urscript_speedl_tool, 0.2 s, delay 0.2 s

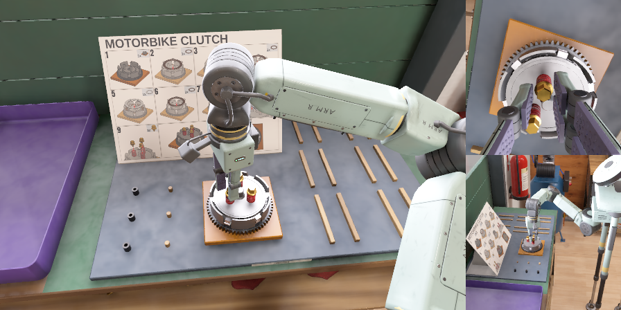R -6 473 371, 0 100 0, -39 0 92, 21. Camera 590, 0 72 69, 100 0 0

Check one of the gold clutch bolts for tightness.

speedl(in_tool([0.000, 0.000, 0.000, 0.00, 0.00, 0.00]), a=5)
rq_move(255)
